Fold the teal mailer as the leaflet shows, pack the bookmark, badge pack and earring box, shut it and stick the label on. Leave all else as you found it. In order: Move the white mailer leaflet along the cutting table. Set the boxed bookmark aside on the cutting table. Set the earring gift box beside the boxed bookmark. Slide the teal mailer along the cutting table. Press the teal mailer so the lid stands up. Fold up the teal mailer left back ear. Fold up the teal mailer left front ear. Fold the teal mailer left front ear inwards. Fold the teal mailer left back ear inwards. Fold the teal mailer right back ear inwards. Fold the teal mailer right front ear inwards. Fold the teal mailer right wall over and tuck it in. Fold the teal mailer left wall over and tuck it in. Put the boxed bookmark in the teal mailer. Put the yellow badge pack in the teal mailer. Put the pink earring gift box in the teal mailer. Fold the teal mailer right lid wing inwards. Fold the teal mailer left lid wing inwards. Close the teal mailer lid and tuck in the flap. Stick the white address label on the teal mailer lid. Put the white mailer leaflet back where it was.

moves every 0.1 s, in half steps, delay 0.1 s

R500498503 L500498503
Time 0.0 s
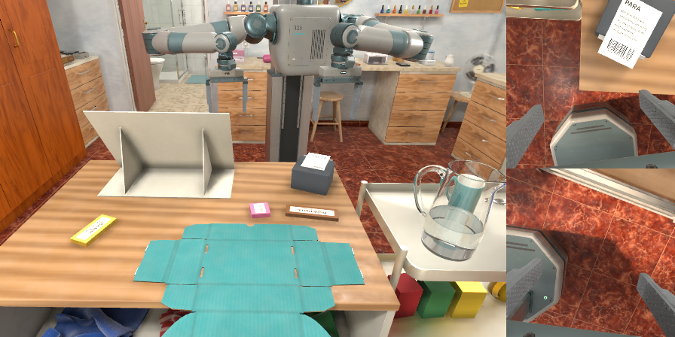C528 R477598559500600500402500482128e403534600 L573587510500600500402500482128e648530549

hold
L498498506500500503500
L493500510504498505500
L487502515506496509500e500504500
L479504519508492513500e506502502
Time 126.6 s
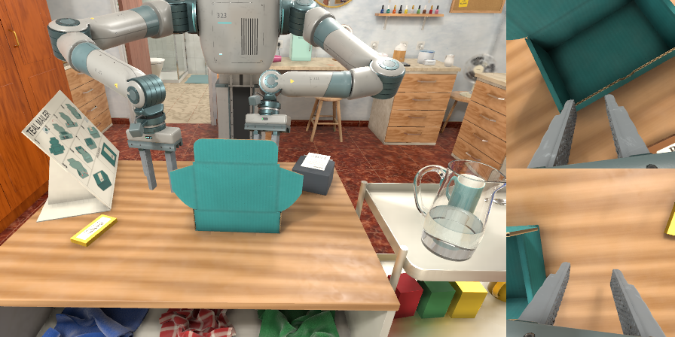C528 R438612432503600500404503526055e374522486 L509612454491590458411512544039e599546488

R362510445499512504500 L460506555517564483500
R367508441500510503511 L458506556517564483506
R367510437500508503500 L460506555517562483500
R375510440e507512498 L458506556519562481507
R412506458 L460504555519562481500
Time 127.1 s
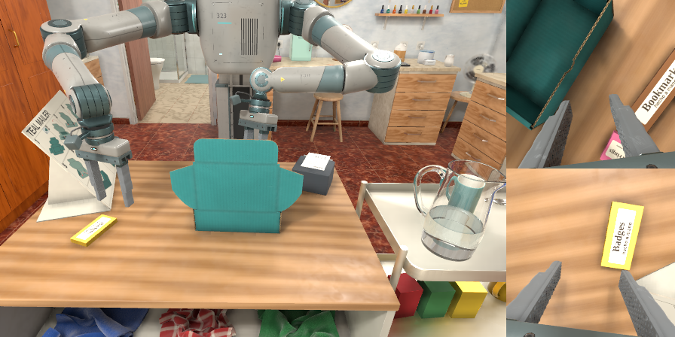C528 R412615421501600500406500534078e368523491 L501613464488596473439514578051e593541482

L458504556519564481506
R489498494 L458504554517562483500
R500496500 L458506556517562483507e424480471
L455506561516558485500
L451506566513552485500
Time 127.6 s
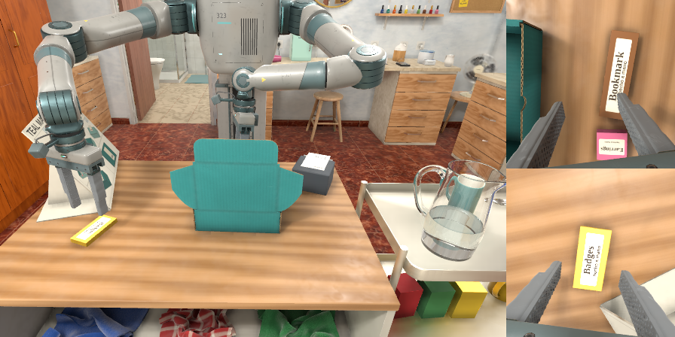C528 R398616414500600501406500535078e368524491 L491615476494600492486507599071e579536475

L463504550510534490500
L479502529
hold
L502500504
hold
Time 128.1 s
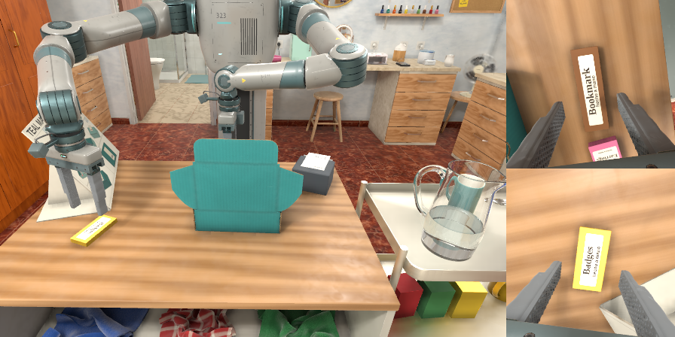C528 R397616414500600500406500535078e368524491 L484616485500600500510500599071e567535472

hold
L502498501
hold
R502496504 L503496502
hold
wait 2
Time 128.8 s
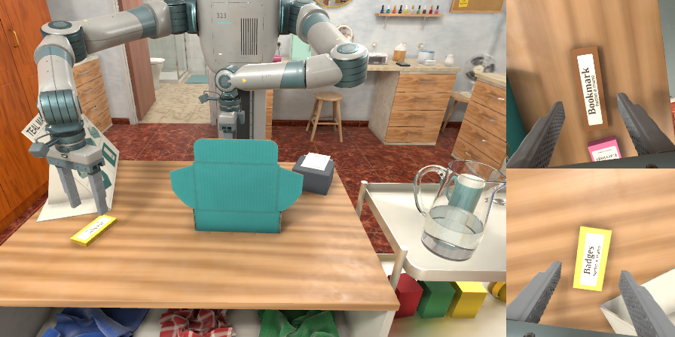C528 R398616414500600500406500535078e368524491 L484615485500600500510500600071e567535472

R503496502 L499530502
L498562503
L498584503
L499582502
L500566500
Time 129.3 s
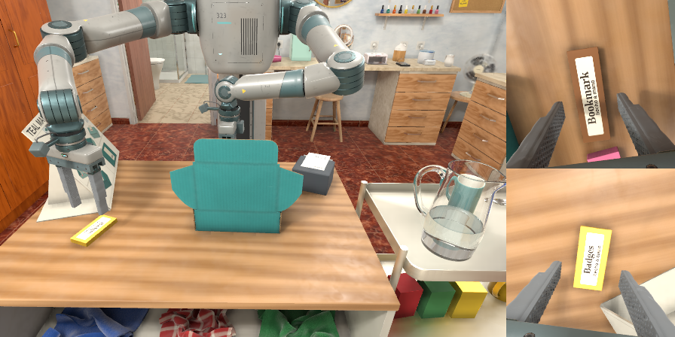C528 R398616414500600500406500535078e368524491 L484625485500600500510500600071e566540474

L500548503
L502526504
hold
L502502501
L502500501500498500500
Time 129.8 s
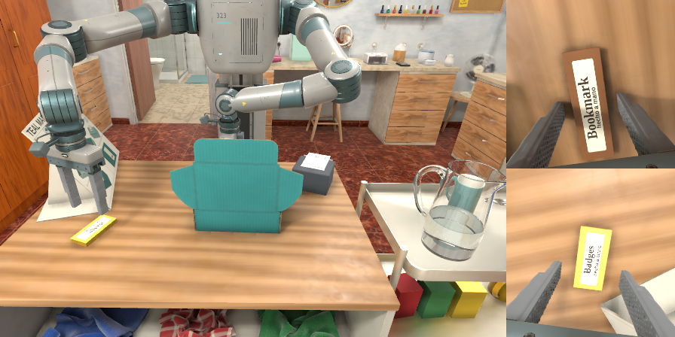C528 R398616414500600500406500535078e368524491 L484633485500600500510500600071e566546476

hold
hold
L500498503500500500497
L500498503500500500496
L502498501500500500497
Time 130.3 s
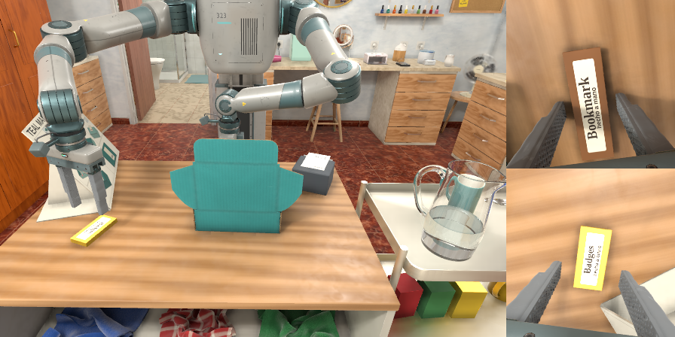C528 R398616414500600500406500535078e368524491 L484634485500600500509500600067e566547476

L502498501
L502498501500500500497
hold
L502498501500500500497
hold
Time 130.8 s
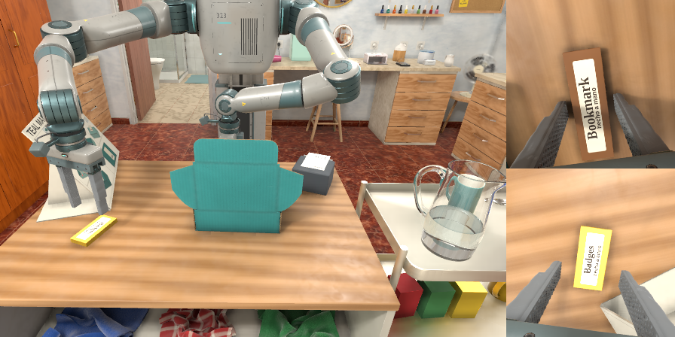C528 R398616414500600500406500535078e368524491 L484633485500600500509500600059e566547476

L502498501499500502497
hold
L502498501500500500497
hold
L500500503500500500497
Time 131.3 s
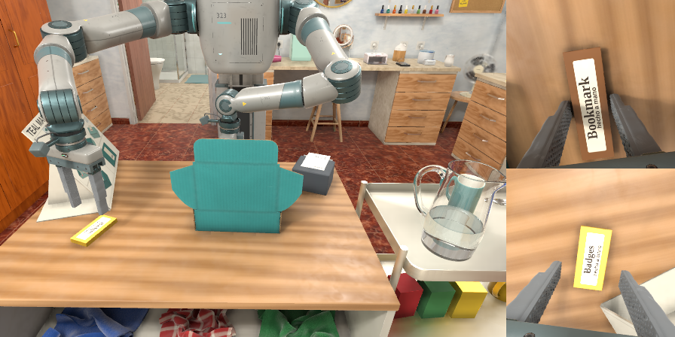C528 R398616415500600500406500535078e368524491 L484633485500600500509500600053e566547476

hold
L502500504500500500497
L503498502
L502498501500500500497
hold
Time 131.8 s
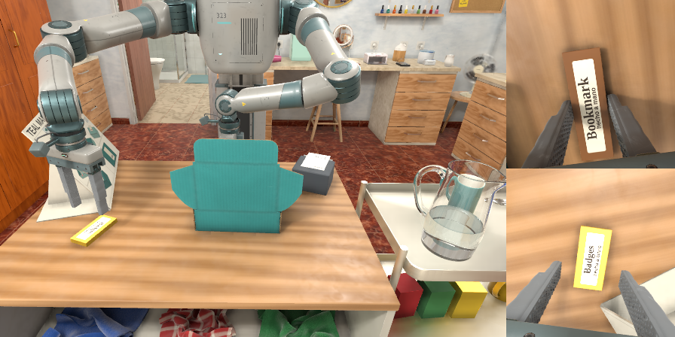C528 R398616414500600500406500535078e368524491 L484634485500600500509500600044e566547476

L502498501499500502497
hold
hold
hold
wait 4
L503458492500500500500e500470490
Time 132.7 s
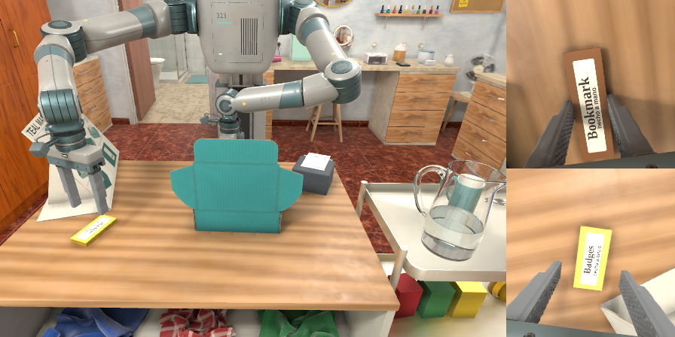C528 R398616414500600500406500535078e368524491 L484633485500600500509500600044e566547476

L504418481e506442482
L509392457500498500500
L514392441
L518406419500496500500
L521420404
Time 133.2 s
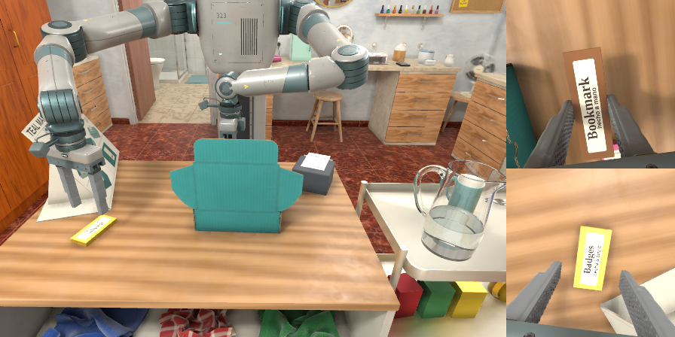C528 R398616415500600500406500535078e368524491 L485617478500600500508500600044e568536473

L524444391500496500500
L525466382
L526488377500496500500
L527504376e492492497
L526516377e485498497
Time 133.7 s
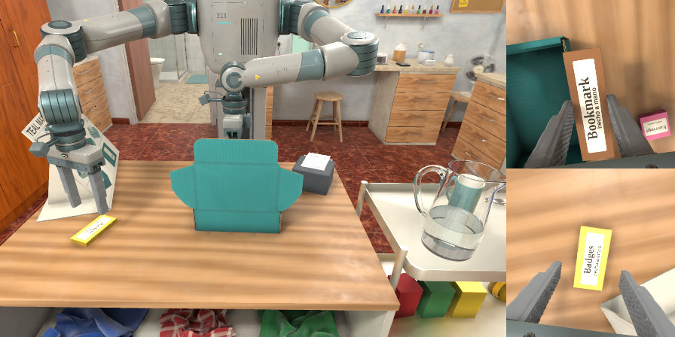C528 R398616414500600500406500535078e368524491 L490608454500600501506499600044e572527472

L525522385497498500500
L518518419
hold
hold
L502500501
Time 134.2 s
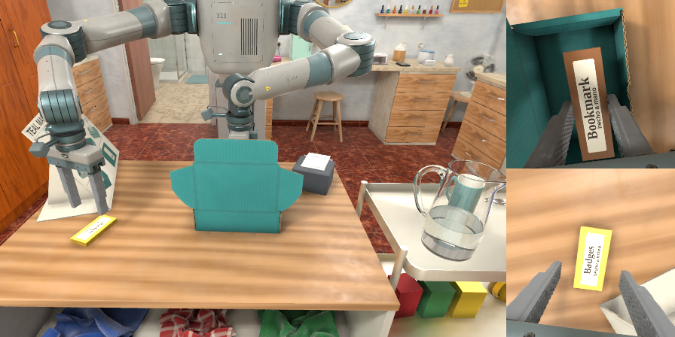C528 R398616414500600500406500535078e368524491 L494612435500600501505499600044e570528471

hold
hold
L502498501
L502504501
L502532501
L503566502
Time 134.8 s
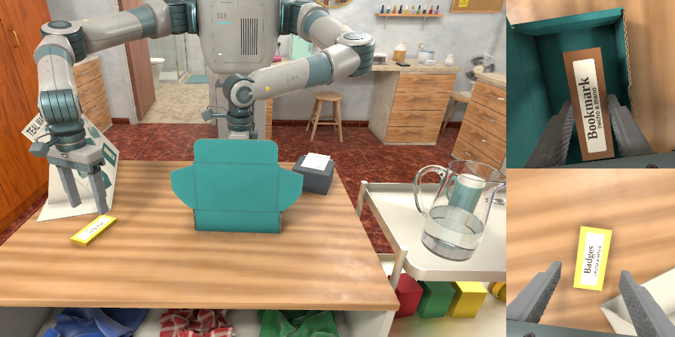C528 R398616414500600500406500535078e368524491 L494612435500600500505500600044e570528471

L502592504
L503598502
L500580503
L503556502
L502530501
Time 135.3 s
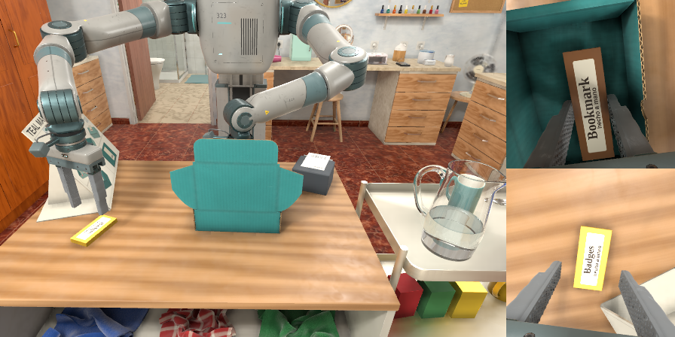C528 R398616414500600500406500535078e368524491 L494629435500600500505500600044e567538473

L502512501500500500509
hold
hold
hold
hold
hold
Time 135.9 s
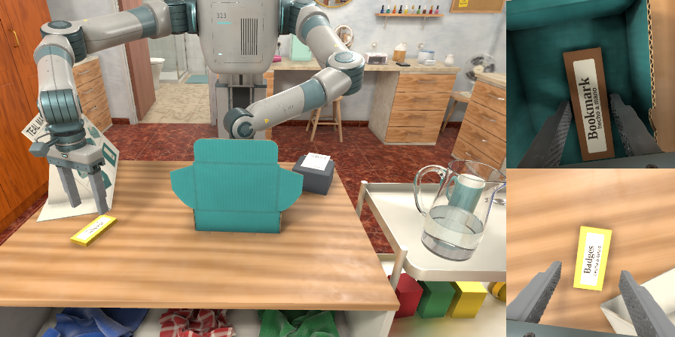C528 R398616414500600500406500535078e368524491 L494633435500600500505500600053e566541474

R500510503 L503458502e505472494
R500524503 L502416504e511448488
R500536503 L504384508497498500500e522432487
R500538503 L509384522500496500507e529436491
R500538503 L524414548500494500500
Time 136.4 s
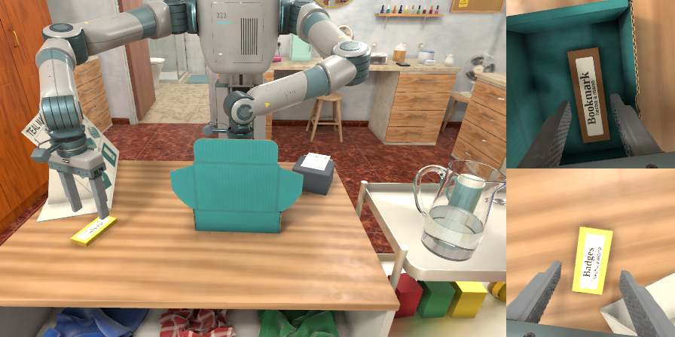C528 R398620414500600501406500535078e368525491 L494620436500600499504501600053e568534472

R502534501499498502500 L537448577502494501510
R502534501 L550484601500494500500
R502532501 L554500612500494500508
R502530501 L556510616503494500500
R499528502 L555512618503494500505e565510526
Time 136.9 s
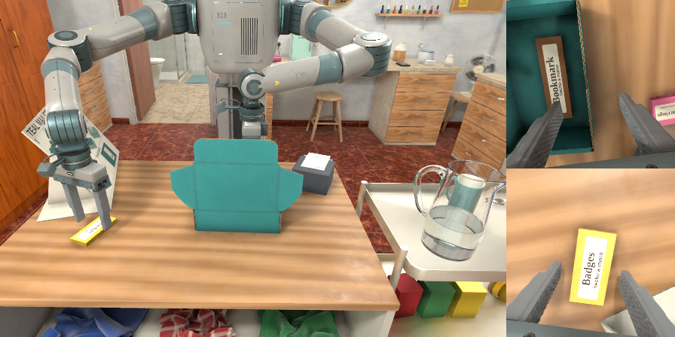C528 R398628414499600500406499535078e371530490 L502612453500600498500502600076e582528475

R500522503 L553512616503494500500
R500516503 L553512616503494500500
R502512501 L555512618
R502512501 L553512611
L536508579
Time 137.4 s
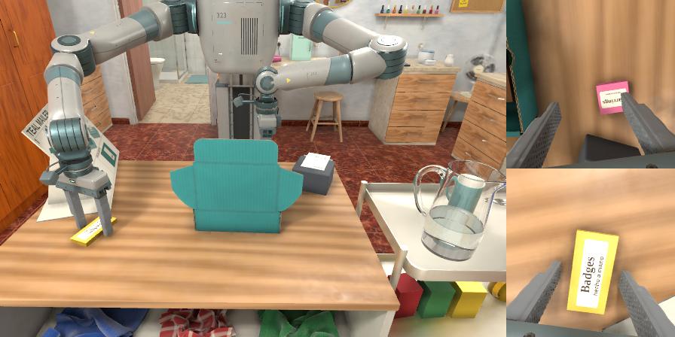C528 R397632414499600500406499535078e372533490 L512614475500600499496501600081e595531481

L519504541500498500500
hold
hold
R500498503
hold
R500498503498500499497
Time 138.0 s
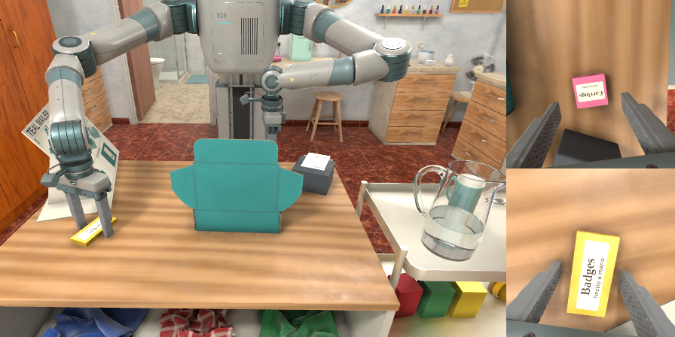C528 R398634414499600500406499535078e373534490 L516615485500600499495501600081e600533484

hold
R500498503500500500497
hold
R500496503500500500497
hold
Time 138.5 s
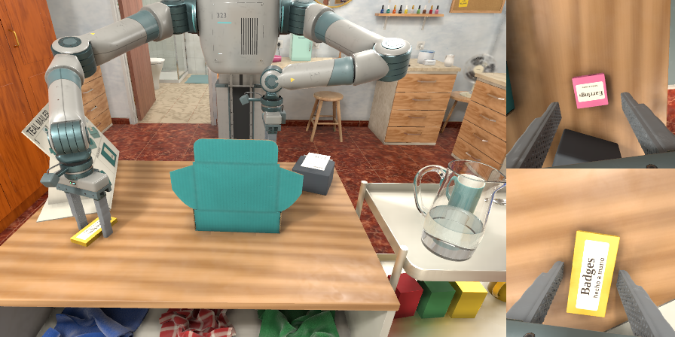C528 R397634414500600500406500535072e373534490 L516615485500600499495501600081e600533484

R502496501500500500497
hold
R502498501500500500497
hold
R500498503500500500497
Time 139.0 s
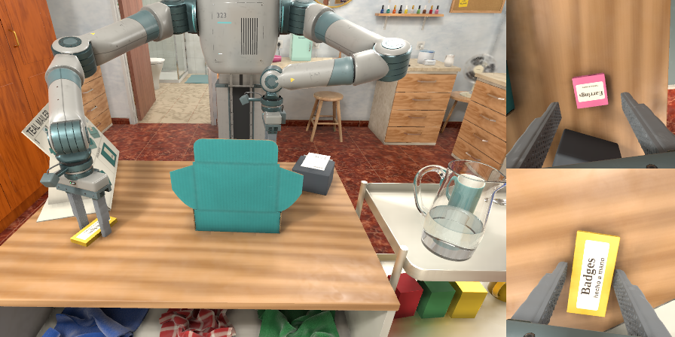C528 R398634414500600500406500535063e373534490 L516615485500600499495501600081e600533484

hold
R500496503500500500497
hold
R500498503500500500497
R500498503
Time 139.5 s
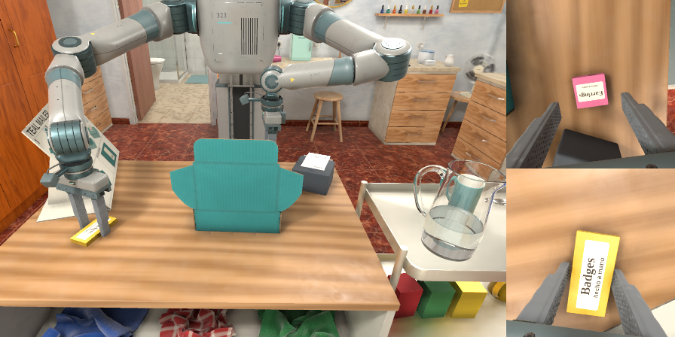C528 R397634414500600500406500535057e373534490 L516615485500600499495501600081e600533484

R500498503500500500497
hold
R502498501500500500497
hold
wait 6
R515460513499502502500
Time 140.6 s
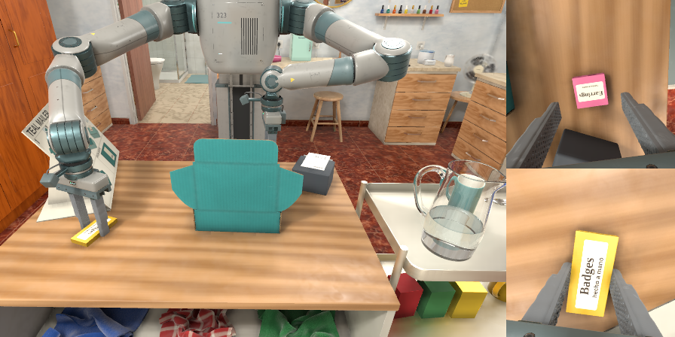C528 R398634414500600500406500535051e373534490 L516615485500600499495501600081e600533484

R531424525499506502500e474454505
R556404542500518500500e468444509
R574412557500532500500e475450507 L502498504
R590428566501544498500e486460502
R598438570500550500500e494466498
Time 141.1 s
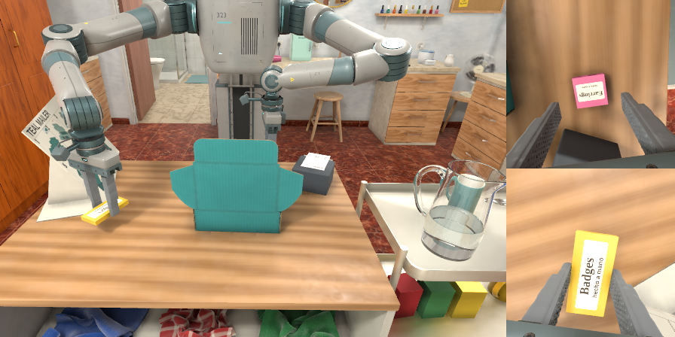C528 R407620421499600499411500545051e367526492 L516615485500600499495501600081e600533484

R606446568501552498500e507476490
R611452565501554498500e516480485
R618462559501554498500
R621470552501552498500
R626480545503552500500
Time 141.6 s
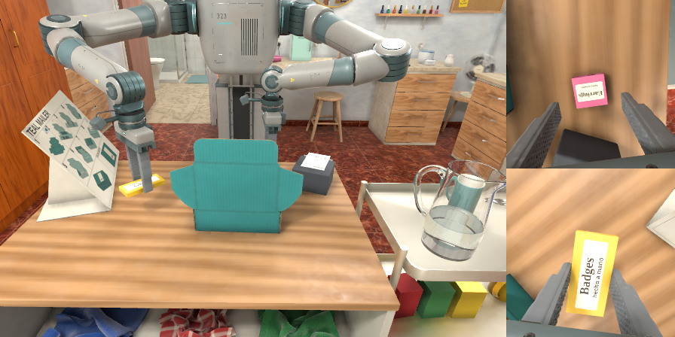C528 R427610433500600499432500573051e368520490 L517616485500600499495500600081e600533484

R629486538501552498500
R632494530500554500500e584508453
R633498521500554500500e594510453
R634502510500552500500e604510453
R633508501501552498500
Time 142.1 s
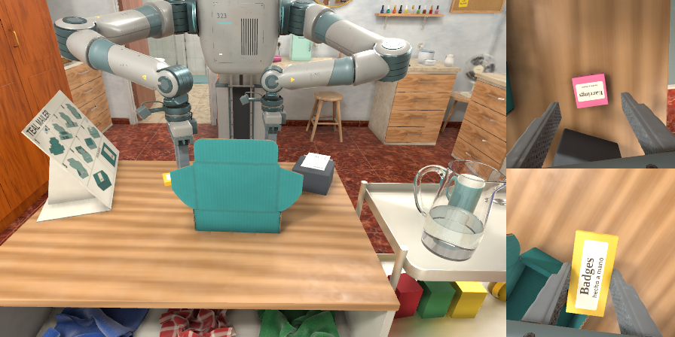C528 R457608441499600500468500595051e382521482 L517615485500600499495501600081e600533484

R633510489501552498500
R630512479498550499500
R629514471498538499500
R620516469498524499500e625520478
R585510476498512499500
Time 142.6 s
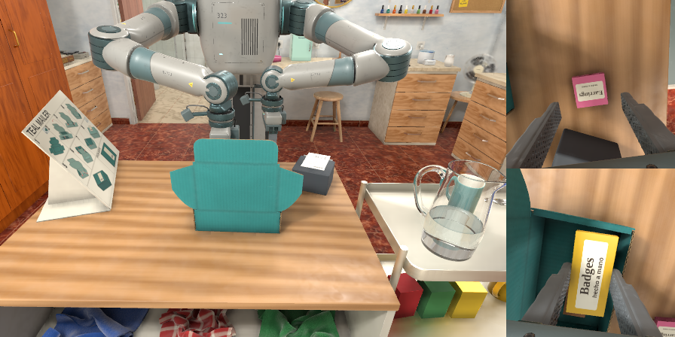C528 R484611437500600501502499600051e407525474 L517616485500600499495501600081e600533484

hold
hold
hold
hold
hold
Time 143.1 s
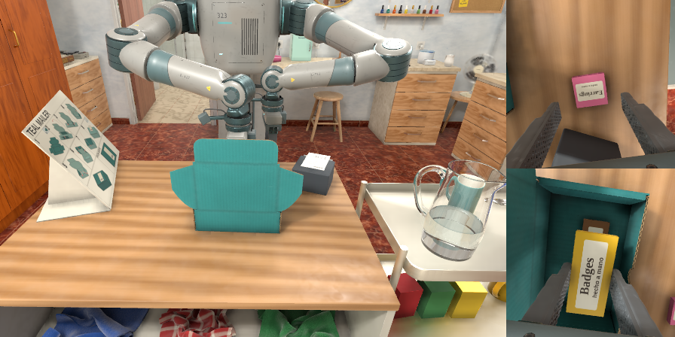C528 R492612435500600501505500600051e418526472 L517615485500600499495501600081e600533484

hold
hold
hold
R497498500
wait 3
R499528504
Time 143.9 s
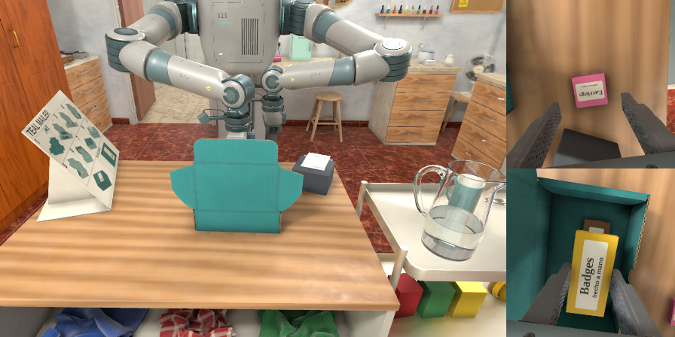C528 R492612435500600500505500600051e418526472 L517616485500600499495501600081e600533484

R499558504
R499584504
R500586503
R499570502
R499546502
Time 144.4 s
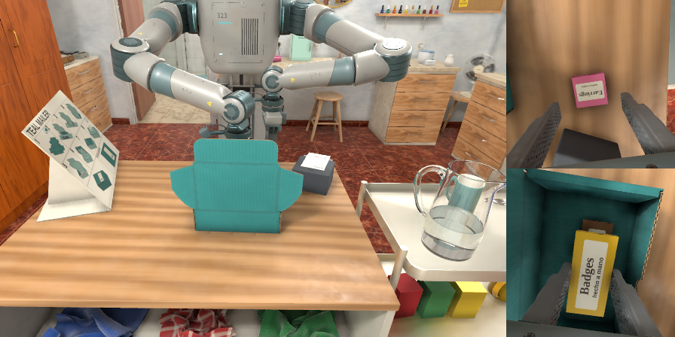C528 R493622435500600501505499600051e420534473 L517616485500600499495501600081e600533484

R499522502
R499508502500500500509
Re508498499
hold
hold
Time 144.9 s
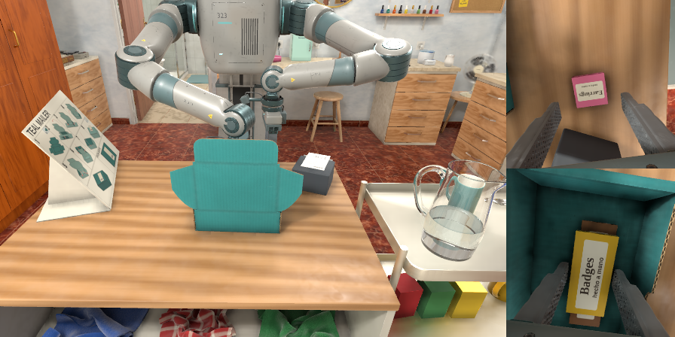C528 R492630435500600501505499600060e421538474 L517615485500600499495501600081e600533484

hold
hold
R499464504 L499510502
R499432504 L497522500
R499404502 L496532502
R494400505500496500500e483442490 L496534502
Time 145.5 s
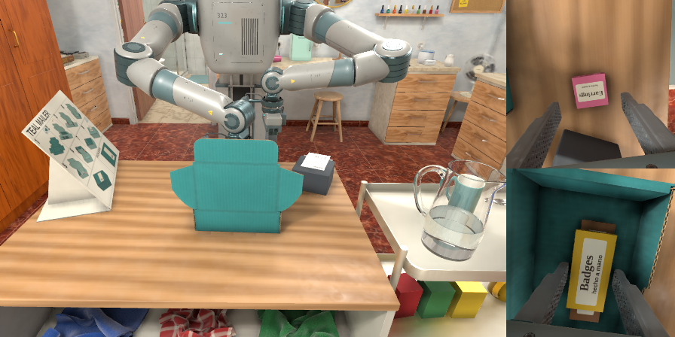C528 R493626435500600501505499600060e420535474 L517617485500600499495501600081e600534484

R471410529497480500500 L496534502500500500500
R448426551494460501500 L497532500
R426446560493442500500 L496532502
R416458550493432500500 L496530502
R409466535493428500500 L499528502
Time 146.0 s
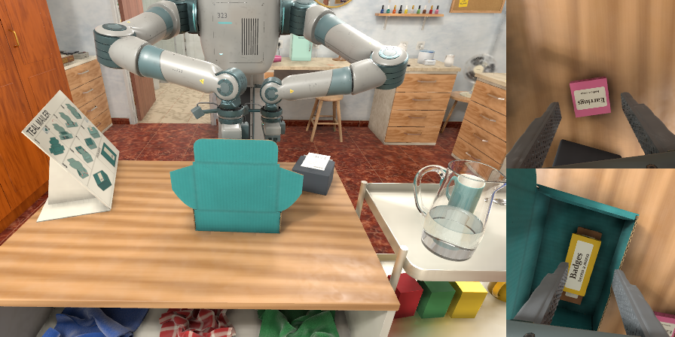C528 R486608441500600497487503599060e408523473 L516625485500600500495500600081e599539485

R407470521493426500500e399470530 L499528502
R407470511491426498500e401468534 L499526502
R406470503491428498497 L499522502e493508500
R407468498490428500496 L499516502
R405470497492428501497 L500512500
